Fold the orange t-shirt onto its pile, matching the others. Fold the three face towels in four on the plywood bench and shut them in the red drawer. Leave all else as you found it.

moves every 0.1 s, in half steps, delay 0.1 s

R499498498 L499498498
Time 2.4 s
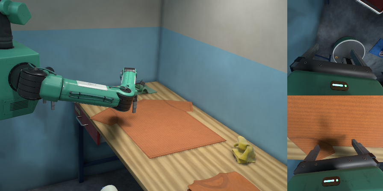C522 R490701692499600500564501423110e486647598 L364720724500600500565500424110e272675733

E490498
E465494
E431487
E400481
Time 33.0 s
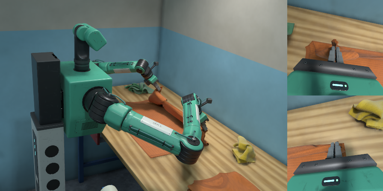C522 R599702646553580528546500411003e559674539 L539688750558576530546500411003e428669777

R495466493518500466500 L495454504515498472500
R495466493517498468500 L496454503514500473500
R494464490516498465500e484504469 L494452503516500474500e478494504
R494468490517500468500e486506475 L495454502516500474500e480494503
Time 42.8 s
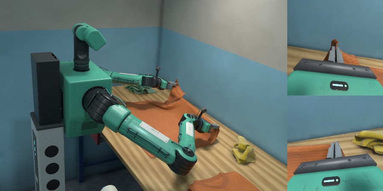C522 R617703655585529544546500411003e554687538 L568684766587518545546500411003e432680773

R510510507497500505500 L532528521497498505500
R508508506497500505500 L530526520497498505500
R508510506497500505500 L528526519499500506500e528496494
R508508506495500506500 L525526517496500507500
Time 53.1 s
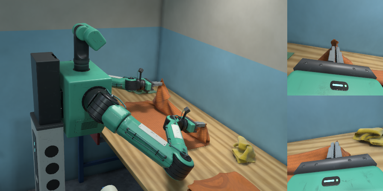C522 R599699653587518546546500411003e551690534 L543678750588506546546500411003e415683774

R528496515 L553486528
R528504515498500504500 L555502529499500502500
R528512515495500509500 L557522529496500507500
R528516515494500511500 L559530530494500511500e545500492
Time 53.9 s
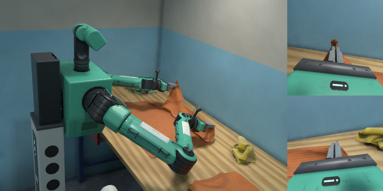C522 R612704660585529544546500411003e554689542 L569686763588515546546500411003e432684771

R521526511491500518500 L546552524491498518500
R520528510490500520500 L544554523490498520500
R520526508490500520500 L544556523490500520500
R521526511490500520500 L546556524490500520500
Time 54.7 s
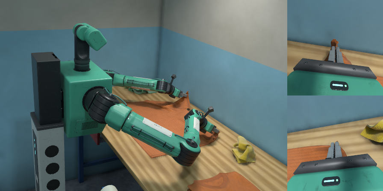C522 R621714664575553540546500411003e559684551 L587706773581541543547500411003e451681766

hold
hold
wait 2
R498498499
R496496495501500498500 L490490497502500496500
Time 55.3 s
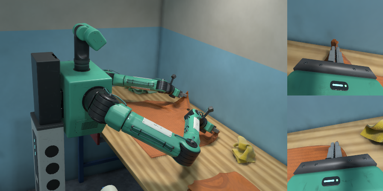C522 R621714664575553540546500411003e559684551 L587706773581541543547500412003e451681766

R488488492506500489500 L472476490506500488500
R483478489509500482500 L456462481510500480500
R480474487510500480500 L448454478512500477500
R480474487510500480500 L450454479512500477500
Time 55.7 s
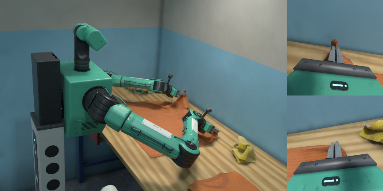C522 R619712663578546541546500411003e558685548 L582702771584533544546500411003e445683767

R481478485510500480500e490510479 L452456480512500477500
R481480488509500482500 L451460477511500479500e461514507
R480484487506500488500 L451468477509498482500
R475488487505500491500 L451474477507498486500
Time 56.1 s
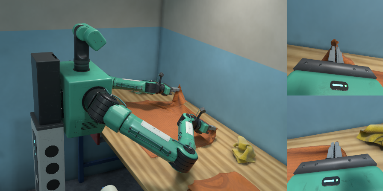C522 R615707660584532544546500411003e555688543 L572693766588515545546500411003e435687769

R475488487504500493500 L452478475506500488500
R475490487503500495500 L454478476506500489500
R475490487503500495500 L455480474506500489500
R475492487 L454484476505500491500e471502503
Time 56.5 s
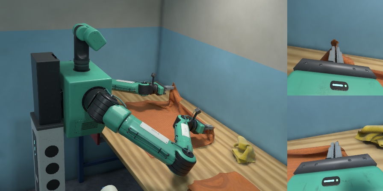C522 R610705658585527545546500411003e553689540 L561688761589505546546500411003e426690770

R477498488 L454500476502500496500e473498504
R479500489 L456512477498498504500
R479504489497500501500 L457516478497500505500
R480504487496500503500 L456516477497500505500
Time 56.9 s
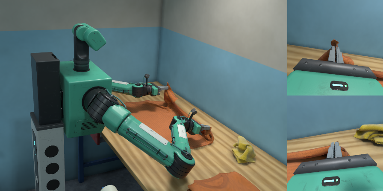C522 R605705655586525545546501411003e552690537 L552688756589502546546500411003e420690771

R480504487498500504500 L456516477497500505500
R479504489498500504500 L457518478496498507500
R480508490497500505500e501494494 L459522479495500509500e478494504
R480510490496500507500 L463526481495500509500e479492505
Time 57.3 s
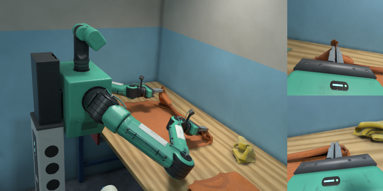C522 R601706653585528544546500411003e551690535 L543692751588507546546500411003e413690771

R482510491495500509500 L465526482495500509500
R482512491495500509500 L463528481495500509500
R483510489495500509500 L463528481495500509500
R481512488495500509500 L463528481494498512500
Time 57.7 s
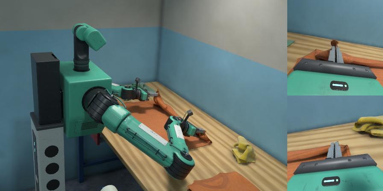C522 R597709651583534544546500411003e551689533 L535698747588515546546500411003e408689772

R480514490494500511500 L463534481491498518500
R480516490494500512500 L464540479489500521500
R480516490494500512500 L463542481488500523500
R482514491494500511500 L468534483490500520500
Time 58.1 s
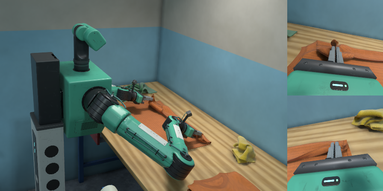C522 R593712649580542542546500411003e551688532 L527705743585528545546500411003e405688772

L482518491494500511500
hold
hold
hold
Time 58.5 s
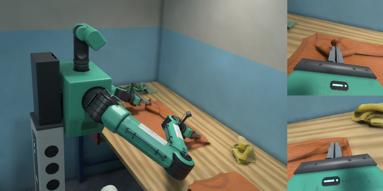C522 R591714648578547541547500411003e551688532 L523710741582537543546500411003e403688772

hold
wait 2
R494506495498500504500 L490508493497500505500e503492504
R488512492495500509500 L481518488494500511500
R487514491494500511500 L479520489493500514500
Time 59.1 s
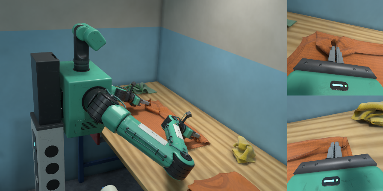C522 R591715647577549541547500411003e551688532 L522711740581540542546500411003e403687772

R488514492495500509500 L479522489493500514500
R488514492495500509500 L479522489493500514500
R488514492495500509500 L479520489494500515500
R492508494 L486512493
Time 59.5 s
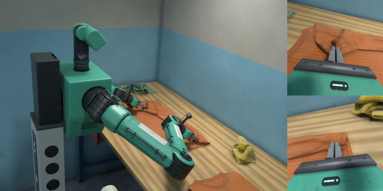C522 R588719646573556539547500411003e550688531 L518717738576551540546500411003e402686773

hold
R498500499499500502500
hold
hold
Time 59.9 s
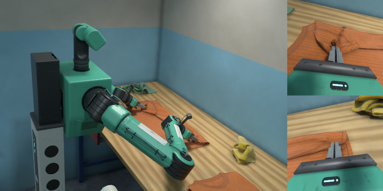C522 R588719645572558538547500411003e550688531 L517718737575553540546501411003e402686773

R498498499500500500512 L498498499500500500511
hold
hold
hold
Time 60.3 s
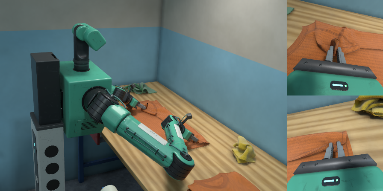C522 R588719645572558538547500411015e550688531 L517718737575553539546501411014e402686773

hold
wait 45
R499500497500500500514 L498498499500500500515
hold
hold
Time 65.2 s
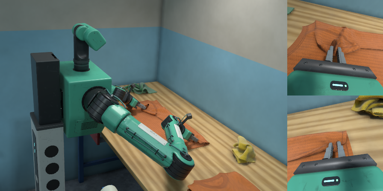C522 R588719645572558538547500411027e550688531 L517718737575553539546501411025e402686773

R498498499
R498498499500500500515 L500498500500500500515
hold
R496496498 L496496498
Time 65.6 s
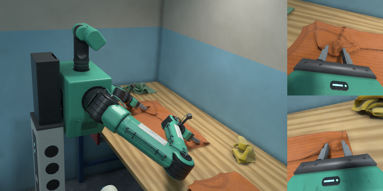C522 R588719645572558538547500411044e550688531 L517718737575553539546501411044e402686773

R482488491498500504500e505488498 L482490491497500505500
R468480483496500507500 L468484483494500511500
R461476480495500509500 L462478478494500512500
R461474480494500512500 L461478480494500512500
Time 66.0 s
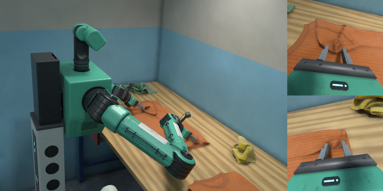C522 R583717643570561537547500412044e551686530 L513715735572558538546500411044e402684774

R461470475491500518500 L465474482491500518500
R457466471488500523500 L467470485487500525500
R455464470487500525500 L468468483485500528500
R455464470484500526500 L467466485485500528500e522470509
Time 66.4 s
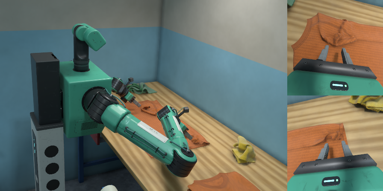C522 R575711638561573532547500412044e552681528 L505710732563571533546500411044e402680775

R457464471486502527500 L467466485485500528500e522472509
R457464471486502527500 L467468485485500528500e523476508
R455464470486500527500 L468468483485500528500e526478507
R458466472487500525500 L470470484486500527500
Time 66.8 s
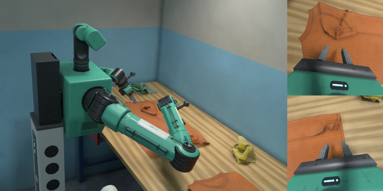C522 R565703631545586524547500411044e554675528 L498703729546585524546500411044e406674777

R473478482492500516500 L479480489492500516500
hold
R498498499
hold
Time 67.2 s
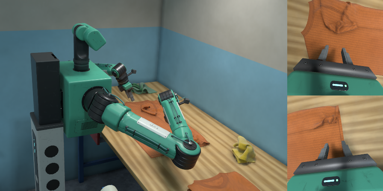C522 R561699628537591520547500412044e555672528 L495700727538590520546500411044e408671778

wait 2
R530512516498500504495 L534508509497500505504
R559524533495500509489e514504534 L571516519494500511509
R574530543494500512500e519504546 L589522524494500512500
R573528542494500512495 L586522525494500511504
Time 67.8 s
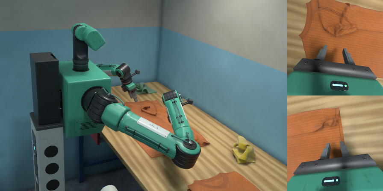C522 R567702632534592518547500412033e556673531 L502702729534592518546500411053e415673777

R569526540494500511500 L581520522494500511500
R569524540495500509494 L581518522495500509505
R571526541495500509500 L586520522495500509500
R567528540495500509500 L583522523495500509500
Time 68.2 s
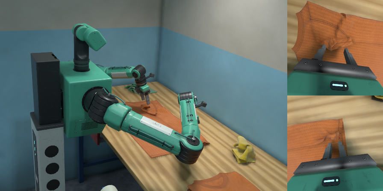C522 R583708641526596514547500412022e560674542 L521707734526596514546500411062e430677774

R551526529497500505500 L561528518497500505500
R531524518 L536530514e523506490
R521524511 L523532512
R518524509 L520532513
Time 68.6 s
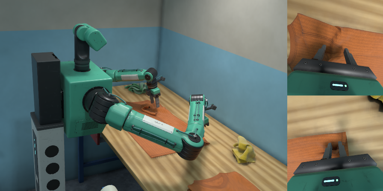C522 R595715648521597511547500412022e562676551 L535713738521597511546500411062e440679771

R511522506 L511530506500500500500
R500518500 L498522499
R495516497500500500500 L491518495
R491514495 L488518494
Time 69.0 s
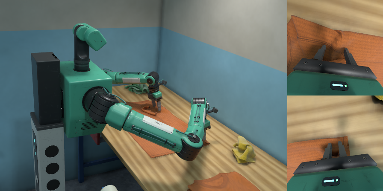C522 R597720649521597511547500412022e561678553 L537719740521597511546500411062e441682770

R488508494 L480512490
R483502489 L472504488
R480500487e499496488 L469498486
R477500488 L468498483
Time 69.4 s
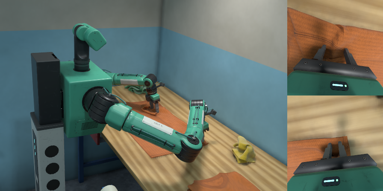C522 R595722648521597511547500412022e561679551 L533722738521597511546500411062e438683770

R477498488 L468498483
R480500487 L469498486
R480500487 L469498486
R479500489 L467500485
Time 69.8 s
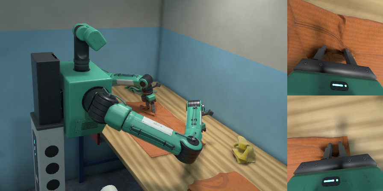C522 R590722646521597511547500412022e560679548 L527722735522597511546500411062e434683771

R477500488 L466500482
R478500486 L466498482
R478500486 L465498484e484494505
R478500486 L464498483
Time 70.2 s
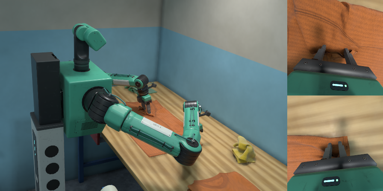C522 R586722643521597511547500412022e559679545 L520722732522597511546500411062e429684772

R475498487 L464498483
R475498487 L464500483
R476500485 L465500482
R478496486 L464496483
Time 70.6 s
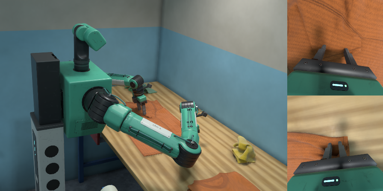C522 R581722641521597511547500412022e558680542 L513722728522597511546500411062e424683773

R475480483 L463478485
R470462480 L462460487
R469452477 L459452488
R470454480 L461454489
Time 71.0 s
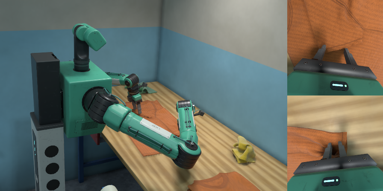C522 R576718637521597511547500412022e557679538 L505718725522597511546500411062e420681774

R481472488 L475472492
hold
R498498499 L498500499
hold
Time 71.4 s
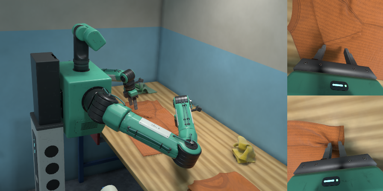C522 R572712634521597511547500412022e557676536 L500712724522597511546500411062e418678776

L498498499
hold
hold
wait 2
R513504505496500507500
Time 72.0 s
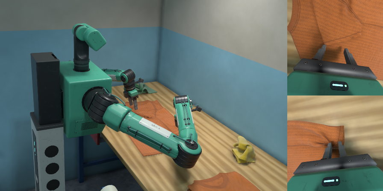C522 R572712634521597511547500412022e557676536 L500712724521597511546500411062e418678776

R528512510492500516500
R536514514490500520500
R536514514490500520497e515494541
R536514514490500520497
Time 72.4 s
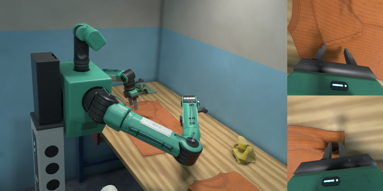C522 R578715637510599506547500412022e559677541 L500712724521597511546500411062e418678776

R535512511491502518500
R520516508494500511500
R508518502
R499518497
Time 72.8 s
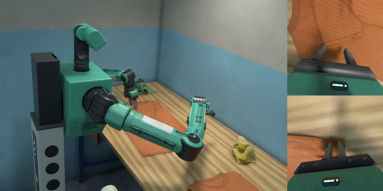C522 R584718639499600500547500412019e561676549 L500712724521597511546500411062e418678776

R499518497
R498518499
R500518500
hold
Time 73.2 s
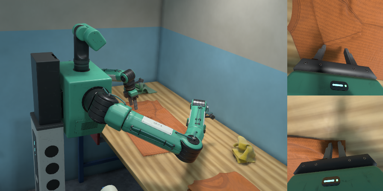C522 R584722639500600500547500412019e561678549 L500712724522597511546500411062e418678776

R498504499
hold
hold
hold
R508504502
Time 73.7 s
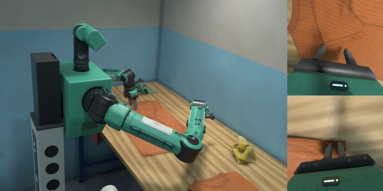C522 R584723639500600500547500412019e561678549 L500712724522597511546500411062e418678776

R518504505
R524504506
R524504506
R524504506
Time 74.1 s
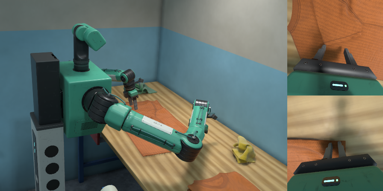C522 R588723640499600500547501412019e561678551 L500712724522597511546500411062e418678776

R524504506
R524504506
R524504506
R525504504
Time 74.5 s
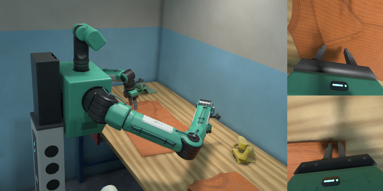C522 R593723642499600500547501412019e562678554 L500712724522597511546500411062e418678776

R527504505
R528504503
R528504503
R528504503
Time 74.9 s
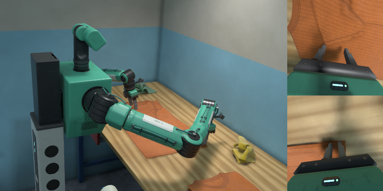C522 R598723643499600500547501412019e562677557 L500712724522597511546500411062e418678776

R525504504
R517504502
hold
hold
